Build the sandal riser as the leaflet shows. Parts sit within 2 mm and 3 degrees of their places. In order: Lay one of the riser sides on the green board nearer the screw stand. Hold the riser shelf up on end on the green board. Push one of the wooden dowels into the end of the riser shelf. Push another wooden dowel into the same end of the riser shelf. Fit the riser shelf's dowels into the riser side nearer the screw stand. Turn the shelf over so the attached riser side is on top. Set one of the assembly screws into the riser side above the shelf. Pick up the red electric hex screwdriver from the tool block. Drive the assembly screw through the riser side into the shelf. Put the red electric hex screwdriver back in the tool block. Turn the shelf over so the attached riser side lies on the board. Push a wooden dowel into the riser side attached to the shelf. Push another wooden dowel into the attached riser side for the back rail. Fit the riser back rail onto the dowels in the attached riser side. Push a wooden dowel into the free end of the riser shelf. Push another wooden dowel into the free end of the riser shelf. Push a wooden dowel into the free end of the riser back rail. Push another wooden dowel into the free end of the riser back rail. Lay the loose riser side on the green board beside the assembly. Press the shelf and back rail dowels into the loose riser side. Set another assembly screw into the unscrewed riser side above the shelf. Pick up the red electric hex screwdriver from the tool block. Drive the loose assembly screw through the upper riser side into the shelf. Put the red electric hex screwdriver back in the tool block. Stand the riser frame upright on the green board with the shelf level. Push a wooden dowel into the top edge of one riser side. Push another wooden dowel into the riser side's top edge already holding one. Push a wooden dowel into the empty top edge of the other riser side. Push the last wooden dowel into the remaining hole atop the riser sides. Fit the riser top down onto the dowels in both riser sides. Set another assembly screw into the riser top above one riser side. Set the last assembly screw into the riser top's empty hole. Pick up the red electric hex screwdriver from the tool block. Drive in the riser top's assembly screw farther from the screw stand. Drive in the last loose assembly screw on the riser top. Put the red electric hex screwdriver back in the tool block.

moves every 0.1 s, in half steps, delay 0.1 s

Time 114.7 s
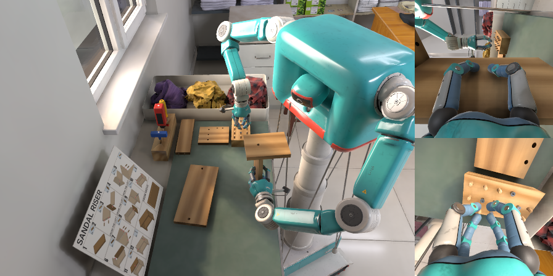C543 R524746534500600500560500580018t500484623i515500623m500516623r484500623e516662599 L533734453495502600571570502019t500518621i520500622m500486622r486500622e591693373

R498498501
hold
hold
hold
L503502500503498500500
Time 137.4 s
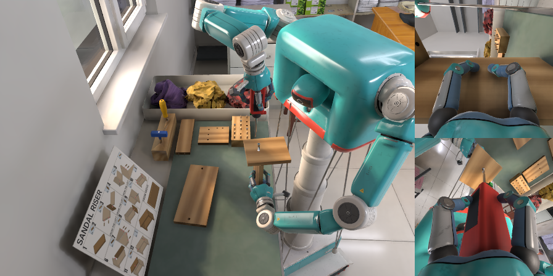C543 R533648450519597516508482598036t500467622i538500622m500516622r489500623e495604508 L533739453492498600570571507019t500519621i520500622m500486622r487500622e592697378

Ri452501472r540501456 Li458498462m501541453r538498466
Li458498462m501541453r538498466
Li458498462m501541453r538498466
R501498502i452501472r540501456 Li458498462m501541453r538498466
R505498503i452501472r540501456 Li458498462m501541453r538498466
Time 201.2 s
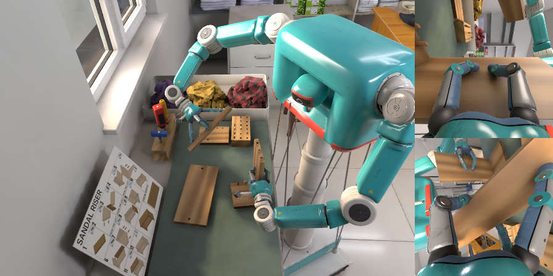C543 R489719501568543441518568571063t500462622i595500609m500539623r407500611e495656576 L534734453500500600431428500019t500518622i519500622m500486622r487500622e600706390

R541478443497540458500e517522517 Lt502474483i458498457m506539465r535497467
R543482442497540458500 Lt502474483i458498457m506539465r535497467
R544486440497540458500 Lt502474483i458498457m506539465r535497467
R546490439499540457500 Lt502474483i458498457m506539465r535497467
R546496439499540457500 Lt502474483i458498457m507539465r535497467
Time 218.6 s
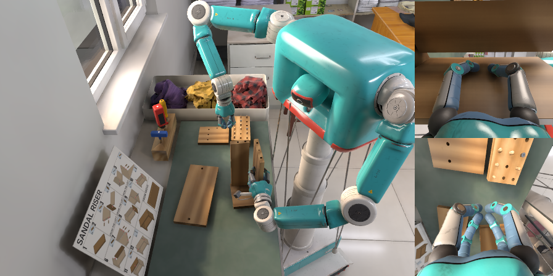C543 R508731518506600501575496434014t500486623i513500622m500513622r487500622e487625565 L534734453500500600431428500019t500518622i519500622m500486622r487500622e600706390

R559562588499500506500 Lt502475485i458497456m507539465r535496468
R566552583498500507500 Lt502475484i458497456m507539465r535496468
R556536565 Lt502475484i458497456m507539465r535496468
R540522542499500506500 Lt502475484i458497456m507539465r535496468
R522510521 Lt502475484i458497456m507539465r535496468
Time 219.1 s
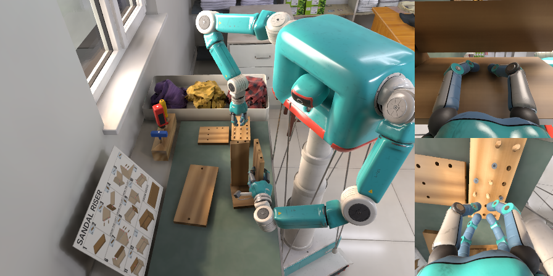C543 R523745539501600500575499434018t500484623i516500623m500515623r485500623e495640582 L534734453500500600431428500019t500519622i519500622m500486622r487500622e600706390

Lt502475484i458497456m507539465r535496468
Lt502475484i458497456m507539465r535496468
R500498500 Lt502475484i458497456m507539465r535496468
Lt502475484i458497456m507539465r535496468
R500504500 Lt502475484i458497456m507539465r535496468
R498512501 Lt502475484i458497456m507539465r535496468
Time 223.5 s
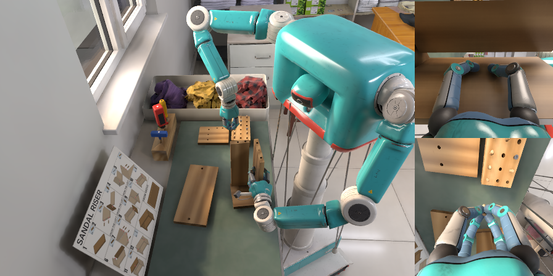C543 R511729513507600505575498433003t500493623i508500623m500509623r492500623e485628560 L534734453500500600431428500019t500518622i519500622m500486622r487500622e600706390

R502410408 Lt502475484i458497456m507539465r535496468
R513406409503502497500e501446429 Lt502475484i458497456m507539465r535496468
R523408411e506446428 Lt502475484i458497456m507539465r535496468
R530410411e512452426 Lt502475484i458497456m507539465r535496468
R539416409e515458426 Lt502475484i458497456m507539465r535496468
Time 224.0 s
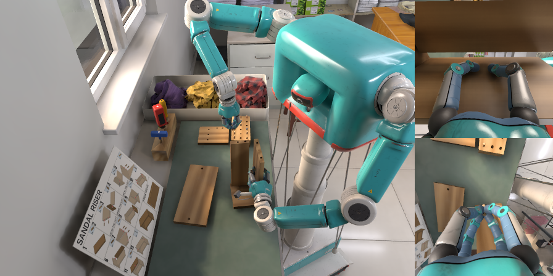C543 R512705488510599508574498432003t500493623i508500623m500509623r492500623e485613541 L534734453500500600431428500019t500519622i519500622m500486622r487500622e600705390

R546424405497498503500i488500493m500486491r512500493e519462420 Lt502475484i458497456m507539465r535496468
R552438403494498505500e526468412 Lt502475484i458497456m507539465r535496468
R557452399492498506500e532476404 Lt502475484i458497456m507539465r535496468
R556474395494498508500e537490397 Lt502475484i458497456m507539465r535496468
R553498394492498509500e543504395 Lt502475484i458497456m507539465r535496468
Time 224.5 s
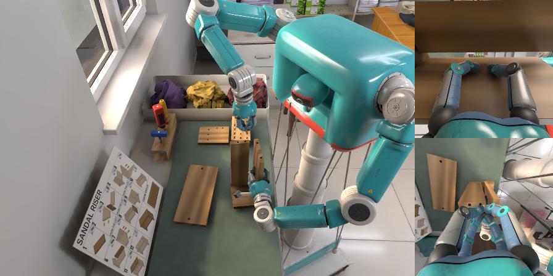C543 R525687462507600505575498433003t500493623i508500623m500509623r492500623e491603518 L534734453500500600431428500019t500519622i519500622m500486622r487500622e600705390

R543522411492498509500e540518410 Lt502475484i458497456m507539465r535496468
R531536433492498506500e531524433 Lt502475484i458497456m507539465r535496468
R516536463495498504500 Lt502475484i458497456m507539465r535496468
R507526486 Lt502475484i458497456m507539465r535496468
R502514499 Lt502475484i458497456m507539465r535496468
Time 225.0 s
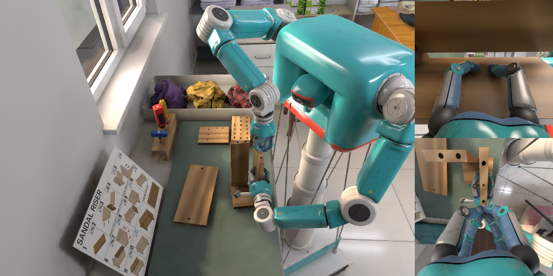C543 R535693442501600500576500435003t500493623i508500623m500509623r492500623e500607496 L534734453500500600431428500019t500519622i519500622m500486622r487500622e600706390

Lt502475484i458497456m507539465r535496468
R501500502 Lt502475484i458497456m507539465r535496468
Lt502475484i458497456m507539465r535496468
Lt502475484i458497456m507539465r535496468
Lt502475484i458497456m507539465r535496468
R500502503 Lt502475484i458497456m507539465r535496468
R500506503500502500500 Lt502475484i458497456m507539465r535496468
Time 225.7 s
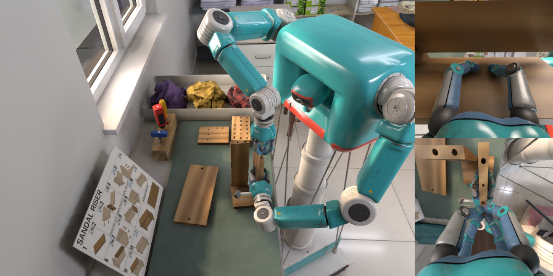C543 R535695441500600500576500435003t500493623i508500623m500509623r492500623e500609496 L534734453500500600431428500019t500519622i519500622m500486622r487500622e600706390

R500510503 Lt502475484i458497456m507539465r535496468
R501510502 Lt502475484i458497456m507539465r535496468
R501510502 Lt502475484i458497456m507539465r535496468
R500508500 Lt502475484i458497456m507539465r535496468
R501506502 Lt502476484i458497456m507539465r535496468
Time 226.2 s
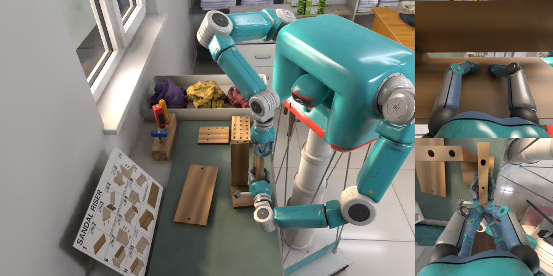C543 R535698442500600500575500434003t500493623i508500623m500509623r492500623e500611495 L534734453500500600431428500019t500518622i519500622m500486622r487500622e600706390

Lt502476484i458497456m507539465r535496468
Lt502476484i458497456m507539465r535496468
Lt502476485i458497456m507539465r535496468
Lt502476485i458497456m507539465r535496468
Rt500508495i489500494m500488494r511500494 Lt502476485i458497456m507539465r535496468
Rt500504498i495500497m500495497r505500497 Lt502476485i458497456m507539465r535496468
R501500502t500499500i501500500m500501500r499500500 Lt502476485i458497456m507539465r535496468
R503496500t500498500i502500500m500502500r498500500 Lt502476485i458497456m507539465r535496468
R502490499t500497500i503500500m500503500r497500500 Lt502476485i458497456m507539465r535496468
R502484499t500497500i503500500m500503500r497500500 Lt502476485i458497456m507539465r535496468
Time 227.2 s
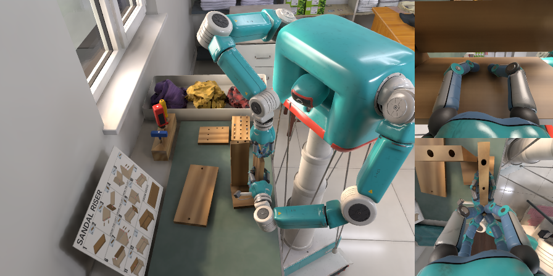C543 R535698442500600500575500434007t500491623i510500623m500511623r490500623e500611495 L534734453500500600431428500019t500518622i519500622m500486622r487500622e600706390

R500478500m500502500 Lt502476485i458497456m507539465r535496468
R501480502t500498500m500501500 Lt502476485i458497456m507539465r535496468
R501484502 Lt502476485i458497456m507539465r535496468
Lt502476485i458497456m507539465r535496468
Rt500499500 Lt502476485i458497456m507539465r535496468
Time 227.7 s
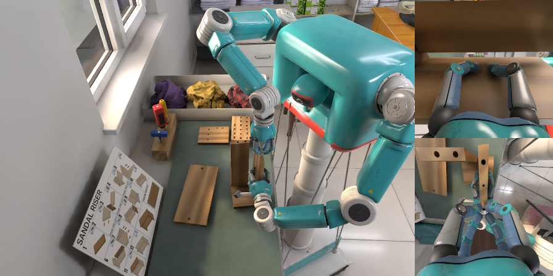C543 R535694442500600500575500434012t500488623i512500623m500513623r487500623e500609496 L534734453500500600431428500019t500518622i519500622m500486622r487500622e600706390

Lt502476485i458497456m507539465r535496468
Lt502476485i458497456m507539465r535496468
Rt500502500i499500500m500499500r502500500 Lt502476485i458497456m507539465r535496468
Rt500505500i496500500m500496500r505500500 Lt502476485i458497456m507539465r535496468
Rt500505500 Lt502476485i458497456m507539465r535496468
Rt500505500i495500500m500496500r505500500 Lt502476485i458497456m507539465r535496468
Rt500505500i495500500m500496500r505500500 Lt502476485i458497456m507539465r535496468
Rt500505500i495500500m500496500r506500500 Lt502476485i458497456m507539465r535496468
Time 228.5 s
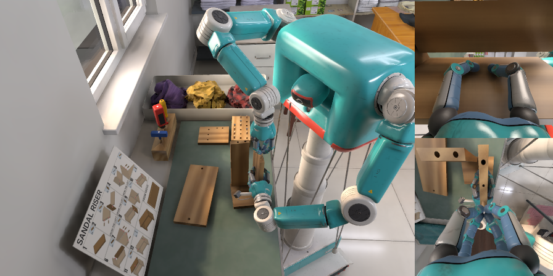C543 R535694442500600500575500434004t500492624i509500623m500509623r491500624e500609496 L534734453500500600431428500019t500518622i519500622m500486622r487500622e600706390

Rt500505499i494500499m500495500 Lt502476485i458497456m507539465r535496468
Rm500494500 Lt502476485i458497456m507539465r535496468
R500500500t500507496i492500496m500493496r509500495 Lt502476485i458497456m507539465r535496468
R501510502t500508496i491500495m500492495r510500494 Lt502476485i458497456m507539465r535496468
R501522502m500493495 Lt502476485i458497456m507539465r535496468
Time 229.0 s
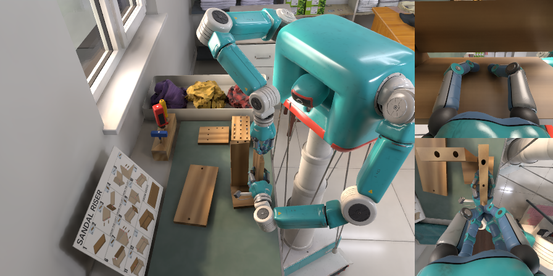C543 R535695442500600500575500434000t500493624i507500625m500507624r493500625e500609496 L534734453500500600431428500019t500518622i519500622m500486622r487500622e600706390

R501534504t500508496i490500495m500491495r511500494 Lt502476485i458497456m507539465r535496468
R504548507t500508496i490500494m500490494r513500493e501524489 Lt502476485i458497456m507539465r535496468
R503552510i489500494m500491495r512500494 Lt502476485i458497456m507539465r535496468
R503550510 Lt502476485i458497456m507539465r535496468
R499498498500500500500 L500496500500500500500t502476485i458497456m507539465r535496468
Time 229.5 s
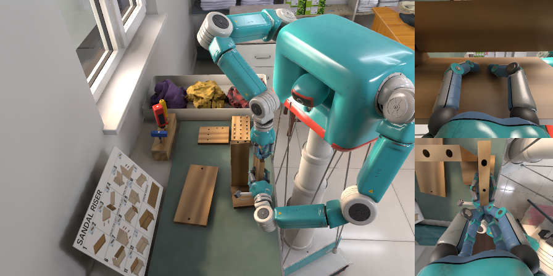C543 R535700442500600498575499434000t500495624i506500623m500508623r493500625e500612495 L534734453500500600431428500019t500518622i519500622m500486622r487500622e600706390

Rm500488495 Lt502476485i458497456m507539465r535496468
R500498497i489500495m500487494 Lt502476485i458497456m507539465r535496468
Ri491500496m500491496 Lt502476485i458497456m507539465r535496468
Lt502476485i458497456m507539465r535496468
Ri490500495 Lt502476485i458497456m507539465r535496468
R501500502t500506496i493500496m500493496r509500494 Lt502476485i458497456m507539465r535496468
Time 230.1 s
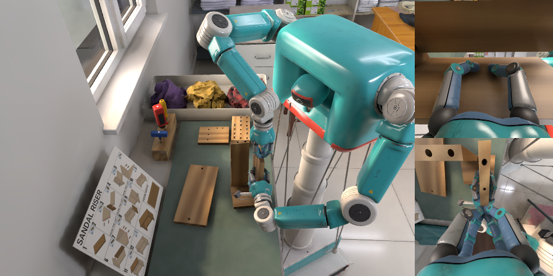C543 R534699442500600498575499434000t500494624i506500624m500507624r493500625e499611495 L534734453500500600431428500019t500518622i519500622m500486622r487500622e600706389

R501494502t500498498i501500498m500501498r500500497 Lt502476485i458497456m507539465r535496468
R501488502t500492498i508500499m500507499r493500498 Lt502476485i458497456m507539465r535496468
R501482502t500491499i509500500m500508500r492500499 Lt502476485i458497456m507539465r535496468
R503482500i508500500 Lt502476485i458497456m507539465r535496468
R503484500 Lt502476485i458497456m507539465r535496468
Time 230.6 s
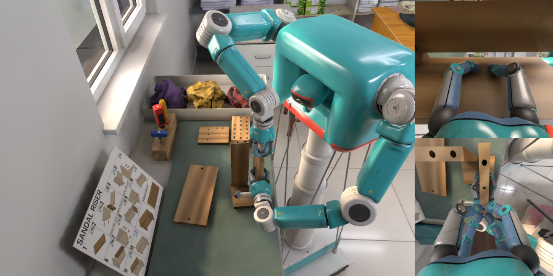C543 R534697442500600499575499434013t500486623i512500623m500513623r488500623e499610496 L534734453500500600431428500019t500518622i519500622m500486622r487500622e600706389

Ri502500500m500502500 Lt502476485i458497456m507539465r535496468
Lt502476485i458497456m507539465r535496468
R501498502 Lt502476485i458497456m507539465r535496468
Lt502476485i458497456m507539465r535496468
Lt502476485i458497456m507539465r535496468
R497492513500500497500 Lt502476485i458497456m507539465r535496468
R491486530501500494500 Lt502476485i458497456m507539465r535496468
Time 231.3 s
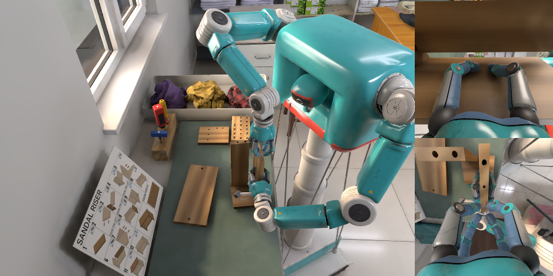C543 R534696442500600499575499434018t500484623i516500623m500516623r485500624e499609496 L534734453500500600431428500019t500518622i519500622m500486622r487500622e600706389

R478480559502502490500e468486559 Lt502476485i458497456m507539465r535496468
R466476585504502486500e458486588 Lt502476485i458497456m507539465r535496468
R453480600505502481500e453498613 Lt502476485i458497456m507539465r535496468
R446492608505500481500e456508626 Lt502476485i458497456m507539465r535496468
R441508608505500483500e466518626 Lt502476485i458497456m507539465r535496468
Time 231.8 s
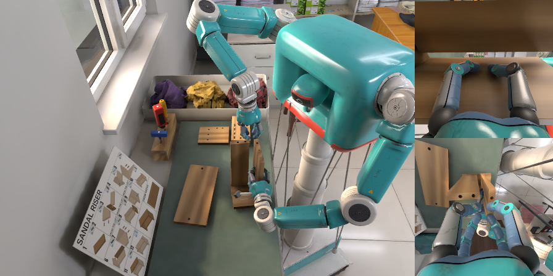C543 R526691462513599501574491433018t500484623i516500623m500516623r485500624e490607516 L534734453500500600431428500019t500518622i519500622m500486622r487500622e600706390

R440522606505502483500e478526621 Lt502476485i458497456m507539465r535496468
R440538603504502486500e487532614 Lt502476485i458497456m507539465r535496468
R442548599502500490500e495532602 Lt502476485i458497456m507539465r535496468
R449556599503500495500 Lt502476485i458497456m507539465r535496468
R456562598 Lt502476485i458497456m507539465r535496468
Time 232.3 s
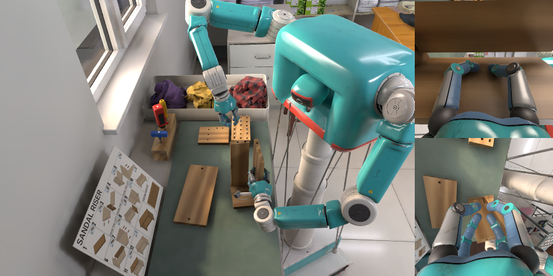C543 R510701489525597504572484432018t500484623i516500623m500516623r485500624e485614548 L534734453500500600431428500019t500518622i519500622m500486622r487500622e600706389

R466568598 Lt502476485i458497456m507539465r535496468
R476572597500498503500 Lt502476485i458497456m507539465r535496468
R490574598499498506500e518526563 Lt502476485i458497456m507539465r535496468
R503574598499500508500 Lt502476485i458497456m507539465r535496468
R519570599499500511500 Lt502476485i458497456m507539465r535496468
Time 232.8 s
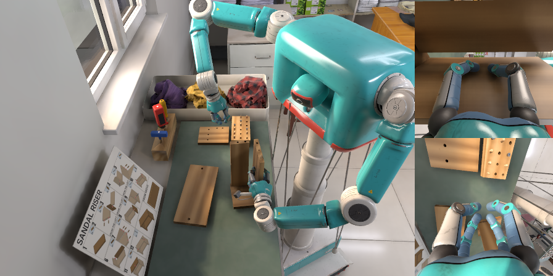C543 R503720516524597504572485433018t500484623i516500623m500516623r485500624e488622568 L534734453500500600431428500019t500518622i519500622m500486622r487500622e600706389

R531566598499498514500 Lt502476485i458497456m507539465r535496468
R546560597497498515500 Lt502476485i458497456m507539465r535496468
R557556595497498515500 Lt502476485i458497456m507539465r535496468
R569548594497498515500 Lt502476485i458497456m507539465r535495468
R576542590499498514500 Lt502476485i458497456m507539465r535495468
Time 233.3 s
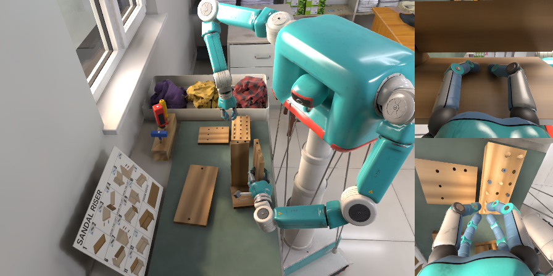C543 R513738542511599502574493434018t500484623i516500623m500516623r485500624e497630586 L534734453500500600431428500019t500518622i519500622m500486622r487500622e600706389

R581534583497500513500 Lt502476485i458497456m507539465r535495468
R578528576497498513500 Lt502476485i458497456m507539465r535495468
R561520559498498510500 Lt502476485i458497456m507539465r535495468
R542512538498498507500 Lt502476485i458497456m507539465r535495468
R522504518 Lt502476485i458497456m507539465r535495468
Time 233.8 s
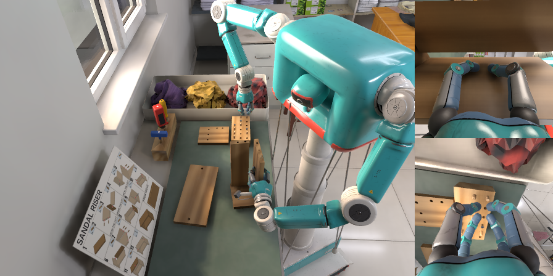C543 R532747561501600500575499434018t500484623i516500623m500516623r485500624e511636601 L534734453500500600431428500019t500518622i519500622m500486622r487500622e600706389

Lt502476485i458497456m507539465r535495468
R500498500501500502500 Lt502476485i458497456m507539465r535495468
Lt502476485i458497456m507539465r535495468
Lt502476485i458497456m507539465r535495468
Lt502476485i458497456m507539465r535495468
R501504502 Lt502476485i458497456m507539465r534495468
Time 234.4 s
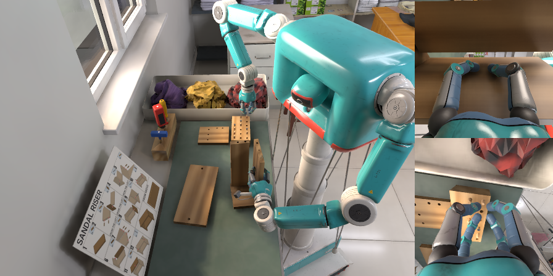C543 R534747562500600500575500434018t500484623i516500623m500516623r485500624e513637603 L534734453500500600431428500019t500518622i519500622m500486622r487500622e600706389

R500512500 Lt502476485i458497456m507539465r534495468
R500520500 Lt502476485i458497456m507539465r534495468
R498528501499500498500 Lt502476485i458497456m507539465r534495468
R498528501 Lt502476485i458497456m507539465r534495468
R500524500 Lt502476485i458497456m507539465r534495468
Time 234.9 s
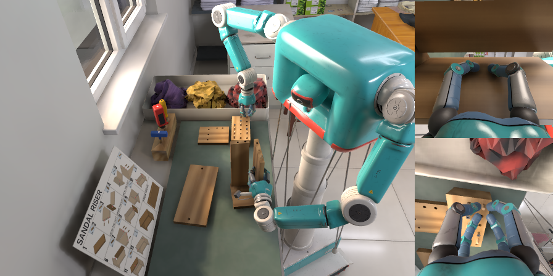C543 R533752563501600500575500434018t500484623i516500623m500516623r485500624e512641601 L534734453500500600431428500019t500518622i519500622m500486622r487500622e600706389

R500516500 Lt502476485i458497456m507539465r534495468
R502508499 Lt502476485i458497456m507539465r534495468
R501502502 Lt502476485i458497456m507539465r534495468
Re495502494 Lt502476485i458497456m507539465r534495468
R501498502 Lt502476485i458497456m507539465r534495468
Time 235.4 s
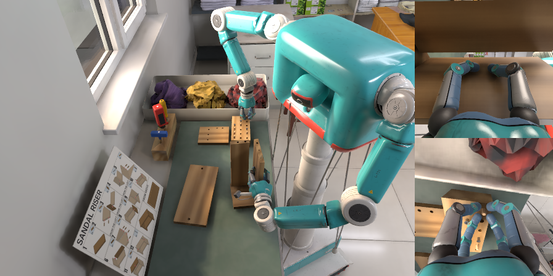C543 R533756563501600500575500434018t500484623i516500623m500516623r485500623e511645600 L534734453500500600431428500019t500518622i519500622m500486622r487500622e600706389

Lt502476485i458497456m507539465r534495468
Rt500503500i498500500m500497500r503500500 Lt502476485i458497456m507539465r534495468
Rt500505500i495500500m500495500r506500500 Lt502476485i458497456m507539465r534495468
Rt500505500m500495500 Lt502476485i458497456m507539465r534495468
Rt500505500i495500500m500495500r506500500 Lt502476485i458497456m507539465r534495468
Rt500505500i495500500m500495500r506500500 Lt502476485i458496456m507539464r534495468
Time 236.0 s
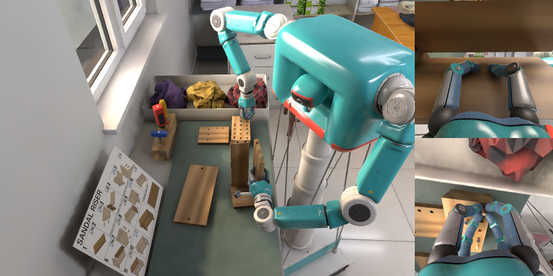C543 R533756562501600500575500434011t500488623i512500623m500512623r489500624e510644600 L534734453500500600431428500019t500518622i519500622m500486622r487500622e600706389

Rt500505500i495500500m500495500r506500500 Lt502476485i458496456m507539464r534495468
Rt500503499i498500499m500497499r502500499 Lt502476485i458496456m507539464r534495468
Rt500504497i493500496m500493496r507500496 Lt502476485i458496456m507539465r534495468
Rt500507495i488500493m500488493r512500492 Lt502476485i458496456m507539465r534495468
Rt500509494i485500491m500486491r515500490 Lt502476485i458496456m507539464r534495468
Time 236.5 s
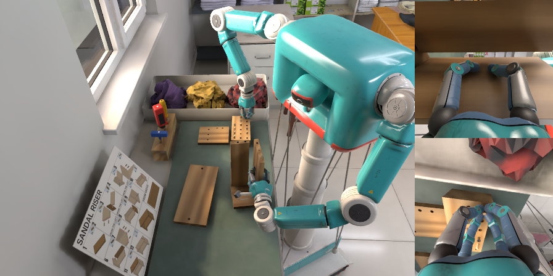C543 R533756563501600500575500434005t500492624i510500624m500510624r492500624e510644600 L534734453500500600431428500019t500518622i519500622m500486622r487500622e600706389

Ri486500492r514500492 Lt502476485i458496456m507539464r534495468
Rr513500492 Lt502476485i458496456m507539464r534495468
Lt502476485i458496456m507539464r534495468
Lt502476485i458496456m507539464r534495468
Lt502476485i458496456m507539464r534495468
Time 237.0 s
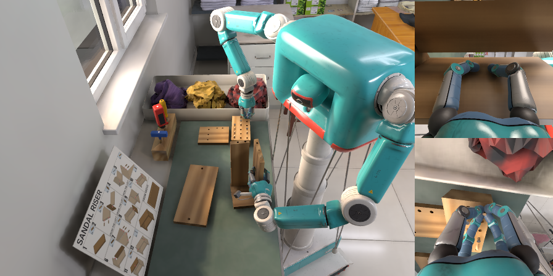C543 R533756563501600500575500434003t500492623i509500623m500509623r493500623e510644600 L534734453500500600431428500019t500518622i519500622m500486622r487500622e600706389

Lt502476485i458496456m507539464r534495468
R502492499 Lt502476485i458496456m507539464r534495468
R502482499 Lt502476485i458496456m507539464r534495468
R497468500 Lt502476485i458496456m507539464r534495468
R491456495 Lt502476485i458496456m507539464r534495468
R472450479499498496500 Lt502476485i458496456m507539464r534495468
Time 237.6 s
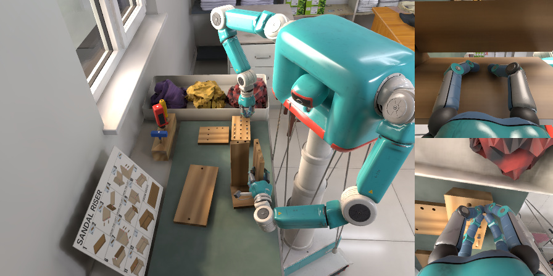C543 R533752562501600500575500434003t500492623i509500623m500509623r493500623e511641601 L534734453500500600431428500019t500518622i519500622m500486622r487500622e600706389

R453452461501496492500 Lt502476485i458496456m507539464r534495468
R432454442501496489500 Lt502476485i458496456m507539464r534495468
R421456428500494484500e459468459 Lt502476485i458496456m507539464r534495468
R422450417500494482500 Lt502476485i458496456m507539464r534495468
R432446411500494482500 Lt502476485i458496456m507539464r534495468
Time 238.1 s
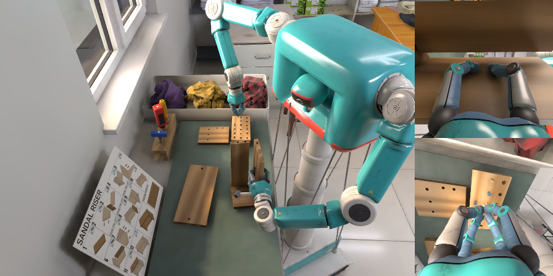C543 R519740550509600500578493437003t500492622i509500623m500509623r493500623e505631595 L534734453500500600431428500019t500518622i519500622m500486622r487500622e600706390

R447438407500492484500 Lt502476485i458496456m507539464r534495468
R460432404500492484500 Lt502476485i458496456m507539464r534495468
R474430402500492484500 Lt502476485i458496456m507539464r534495468
R486428401499492486500 Lt502476485i458496456m507539464r534495468
R500426399497492490500 Lt502476485i458496456m507539464r534495468
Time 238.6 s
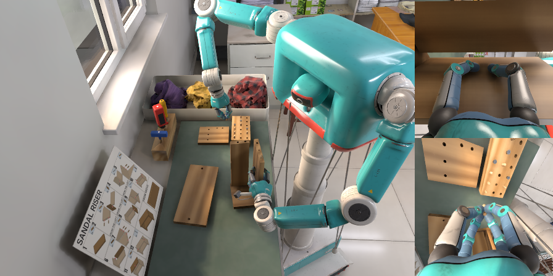C543 R505724525524597502580482443003t500492622i509500623m500509623r493500623e493623578 L534734453500500600431428500019t500518622i519500622m500486622r487500622e600705390

R511424400498492494500 Lt502476485i458496456m507539464r534495468
R523424401497492497500t500507496i485500491m501487493e479470427 Lt502476485i458496456m507539464r534495468
R532426404497492500500e482466421 Lt502476485i458496456m507539464r534495468
R541430405497490503500e487464418 Lt502476485i458496456m507539464r534495468
R548432404497490505500 Lt502476485i458496456m507539464r534495468
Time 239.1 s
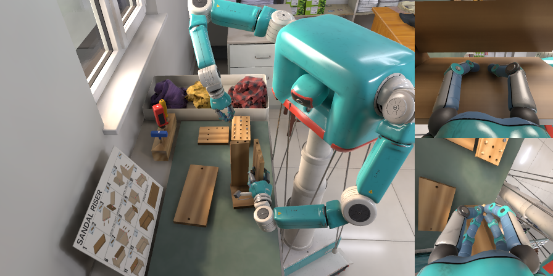C543 R509704498528596502584477450003t500492623i509500623m500509623r493500623e487616559 L534734453500500600431428500019t500518622i519500622m500486622r487500622e600706390

R558438403496490511500 Lt502476486i458496457m507539465r534495469
R565446406494488515500 Lt502476485i458496456m507539464r534495468
R569462407495486522500m501487493e517460378 Lt502476485i458496456m507539464r534495468
R570480412496486527500m501487493e529460368 Lt502476485i458496456m507539464r534495468
R560504428495488525500m501487493e535478381 Lt502476485i458496456m507539464r534495468
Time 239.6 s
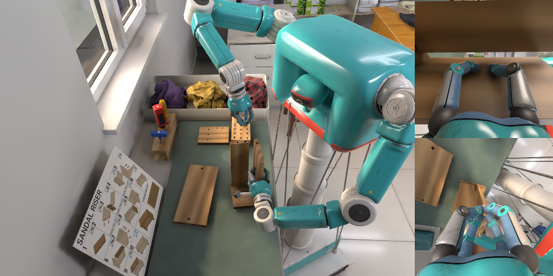C543 R524689473516599502591486461003t500492623i509500623m500509623r493500623e487606531 L534734453500500600431428500019t500518622i519500622m500486622r487500622e600706389

R544522449495490519500m501487493e532496407 Lt502476485i458496456m507539464r534495468
R523526474497494513500m501487493 Lt502476485i458496456m507539464r534495468
R508522491m501487492 Lt502476485i458496456m507539464r534495468
R503512500m501487492 Lt502476485i458496456m507539464r534495468
Rm501487492 Lt502476485i458496456m507539464r534495468
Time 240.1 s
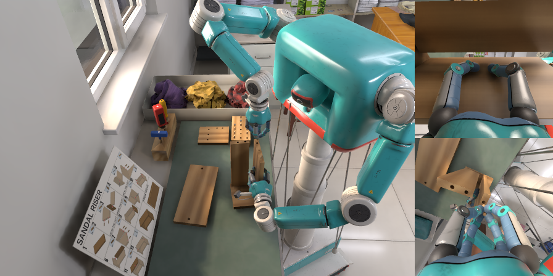C543 R533694460500600500595500468003t500492623i509500623m500509623r493500623e494605509 L534734453500500600431428500019t500519622i519500622m500486622r487500622e600706389

Rm501487493 Lt502476485i458496456m507539464r534495468
R501498502m501487493 Lt502476485i458496456m507539464r534495468
Rm502487493r512500493 Lt502476485i458496456m507539464r534495468
R501500502m502487492 Lt502476485i458496456m507539464r534495468
R502502499m502487492 Lt502476485i458496456m507539464r534495468
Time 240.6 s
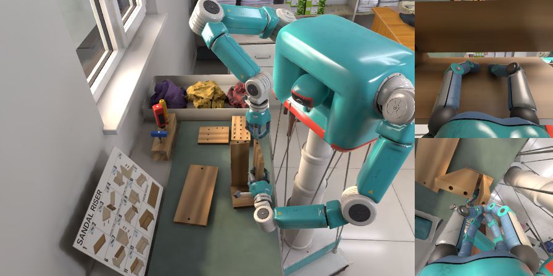C543 R533695461501600500595499468003t500492623i509500623m500509623r493500623e493605509 L534734453500500600431428500019t500519622i519500622m500486622r487500622e600706389

R502506499m502487492 Lt502476485i458496456m507539464r534495468
R503510500501498502500m502487493 Lt502476485i458496456m507539464r534495468
R501512502m502487493 Lt502476485i458496456m507539464r534495468
R501512502m502487493 Lt502476486i458496457m507539465r534495469
R501508502m502487492 Lt502476485i458496456m507539464r534495468
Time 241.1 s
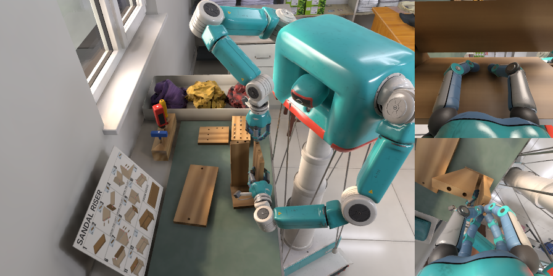C543 R533697460500600500595500469003t500492623i509500623m500509623r493500623e493607508 L534734453500500600431428500019t500519622i519500622m500486622r487500622e600706389

R501506502m502487492 Lt502476485i458496456m507539464r534495468
Rm502487492 Lt502476485i458496456m507539464r534495468
Rm502487493 Lt502476485i458496456m507539464r534495468
Rm502488493 Lt502476485i458496456m507539464r534495468
Rm502488493 Lt502476485i458496456m507539464r534495468
Rt500506497i488500493m501489494r511500494 Lt502476485i458496456m507539464r534495468
Rt500503499i495500498m501495498r505500498 Lt502476485i458496456m507539464r534495468
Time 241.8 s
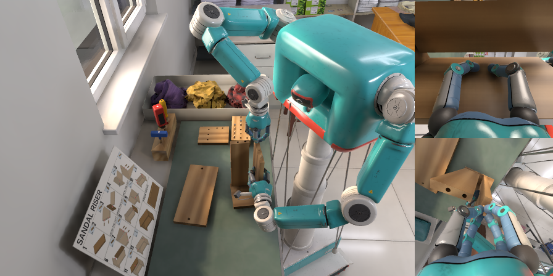C543 R533699460500600500595500469003t500492623i509500623m500509623r493500623e493608508 L534734453500500600431428500019t500519622i519500622m500486622r487500622e600706390

R501500502t500499500i501500500m500501500r499500500 Lt502476486i458496457m507539465r534495469
R501494502t500498500i502500500m500502500r498500500 Lt502476486i458496457m507539465r534495469
R501490502t500497500i503500500m500503500r497500500 Lt502476485i458496456m507539464r534495468
R501484502t500497500 Lt502476485i458496456m507539464r534495468
R501478502 Lt502476485i458496456m507539464r534495468
R503480500r497500500 Lt502476485i458496456m507539464r534495468
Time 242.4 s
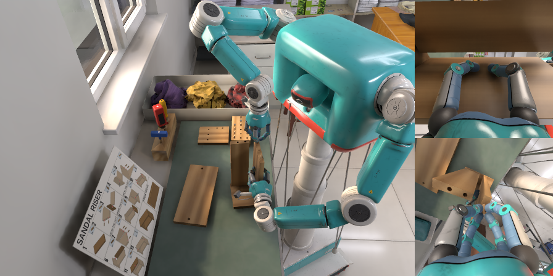C543 R533697460500600500595500469010t500489623i512500623m500512623r490500624e493607508 L534734453500500600431428500019t500519622i519500622m500486622r487500622e600706390

R503484500t500499500m500501500 Lt502476485i458496456m507539464r534495468
Lt502476485i458496456m507539464r534495468
Lt502476485i458496456m507539464r534495468
Lt502476486i458496457m507539465r534495469
Ri501500500 Lt502476486i458496457m507539465r534495469
Rt500502500i497500500m500498500r503500500 Lt502476485i458496456m507539465r534495469
Rt500505500i495500500m500495500r506500500 Lt502476485i458496456m507539465r534495469
